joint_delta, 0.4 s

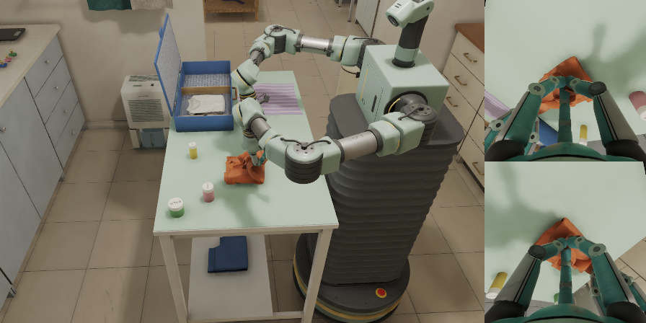R joints 93 26 -97 94 134 -96 -10, 478 -70 956, -18 16 -97, -23 95 20, 3, tips 0 -5 148, 9 7 148, -10 8 148. L joints 89 26 -91 94 133 -101 -6, 476 65 950, -19 -16 -97, 22 95 -20, 1, tips 0 8 147, 5 -3 147, -10 -7 148. Torso joints 377. Base. Camera 573 1094 1855, -3 -75 -66, -100 4 -1

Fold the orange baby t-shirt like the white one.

R520540494663426552601497t500512494i487492492m513491493 L514537493660428549599499t500490495i489506493m513509492 B500500500
